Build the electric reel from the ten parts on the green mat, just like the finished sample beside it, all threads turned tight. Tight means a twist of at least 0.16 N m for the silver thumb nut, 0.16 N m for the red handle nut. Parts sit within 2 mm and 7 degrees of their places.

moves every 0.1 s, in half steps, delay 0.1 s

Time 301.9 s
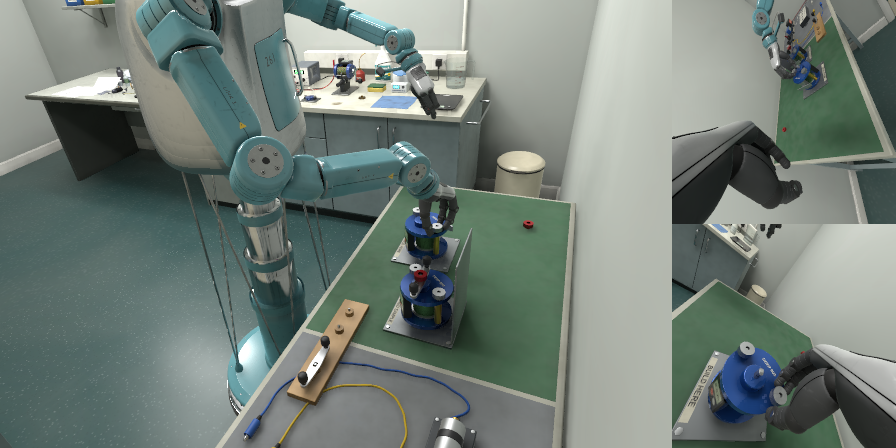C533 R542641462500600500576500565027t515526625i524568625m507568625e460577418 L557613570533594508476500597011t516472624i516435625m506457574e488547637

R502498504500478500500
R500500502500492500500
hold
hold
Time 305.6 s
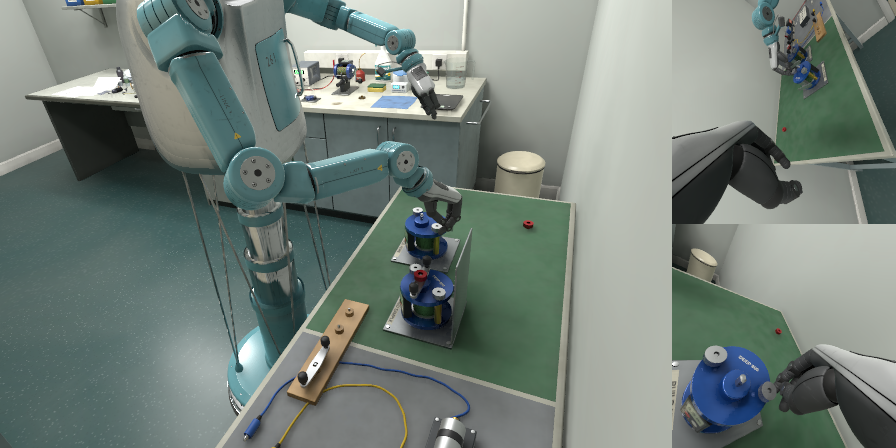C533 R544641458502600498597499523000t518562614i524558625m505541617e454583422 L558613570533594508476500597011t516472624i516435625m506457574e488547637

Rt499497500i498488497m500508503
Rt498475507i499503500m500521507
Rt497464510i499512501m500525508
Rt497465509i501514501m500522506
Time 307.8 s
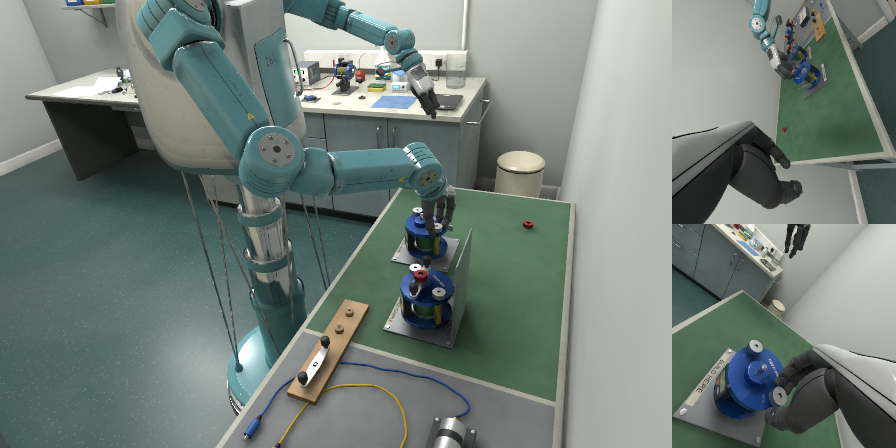C533 R542641462500600499563500578028t515525625i524568626m507568625e465574417 L557613570533594508476500597011t516472624i516435625m506457574e488547637

hold
hold
R498502502t500502500i500499500m500499500
Rt500506500i500495500m500495500
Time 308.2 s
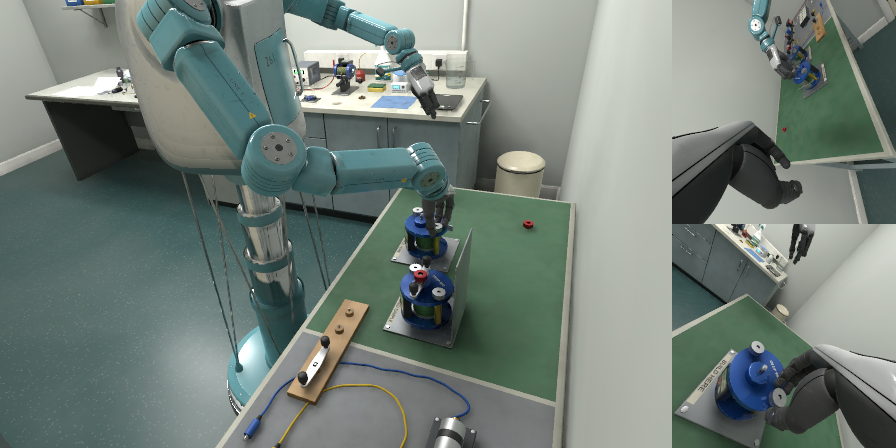C533 R542641463500600500560500580027t515525625i523567626m507568625e465574418 L557613570533594508476500597011t516472624i516435625m506457574e488547637

hold
Rt500506500i500494500m500495500
Rt500501500i500494500m500498500
R500500500500502500500t501508498i500496499m499497499
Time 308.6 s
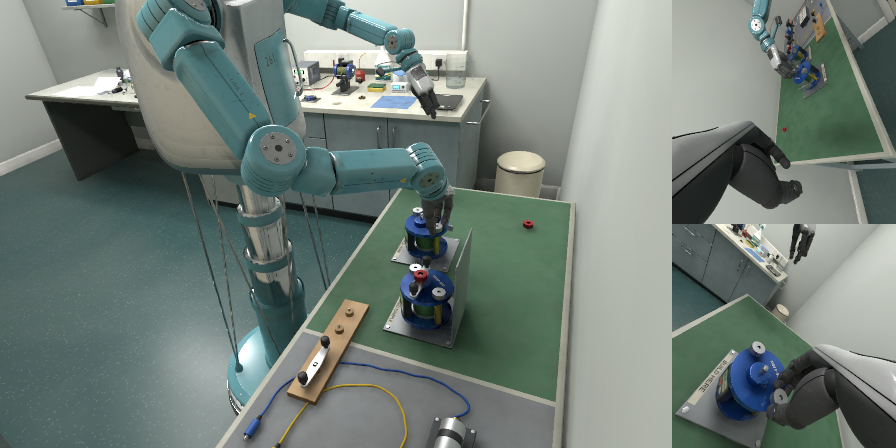C533 R542641463500600500560500580018t515530625i524562626m507564626e465574418 L557613570533594508476500597011t516472624i516435625m506457574e488547637

R498500498498508500500t503524491i498490496m499490495
R498500498500516500500t504532486i498487494m499486493
R500500498500526500500t503529488i498486495
R500498496500536500500i497485495m499485494
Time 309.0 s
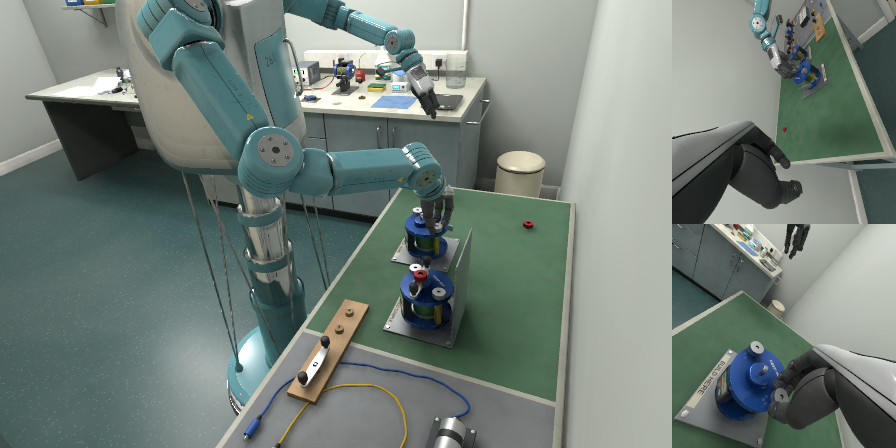C533 R541641463500600500567500574014t514533624i524561625m506563625e464575417 L557613570533594508476500597011t516472624i516435625m506457574e488547637

R500500496500546500500t505532486i496484494m499483493
R503500494500550500500t507535483i496482492m499481491
R503498494500534500500t510539480i497480491m499479489
hold
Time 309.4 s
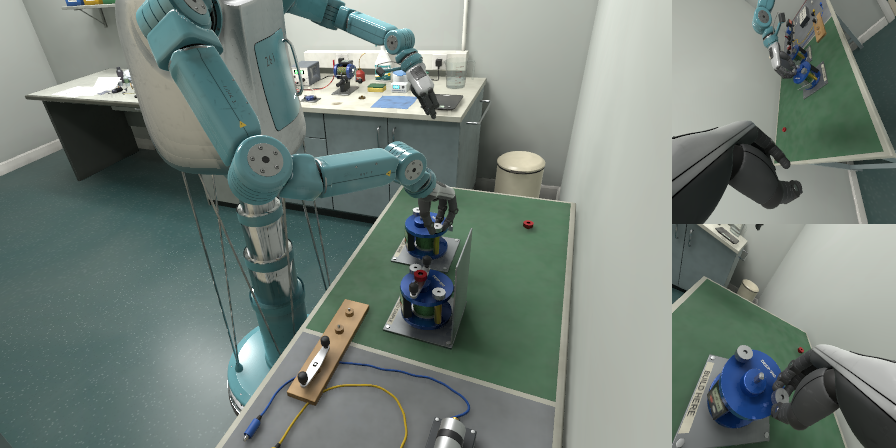C533 R541641463500600501586500551013t510534624i524560625m505564625e459578417 L557613570533594508476500597011t516472624i516435625m506457574e488547637

hold
Ri493480491m504485493
R502498500498504498500i492478490m505488494
R502500500498526500500
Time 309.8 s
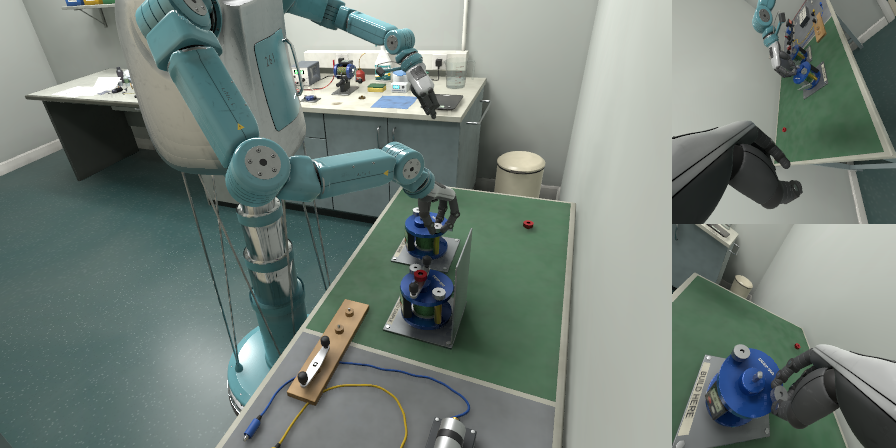C533 R541641462500600500588500548009t512536623i526563626m502557623e458578417 L557613570533594508476500597011t516472624i516435625m506457574e488547637

R500500502500548500500
R497500506500538500500t508536480i497472488m500489494
hold
Ri496471487m499493496
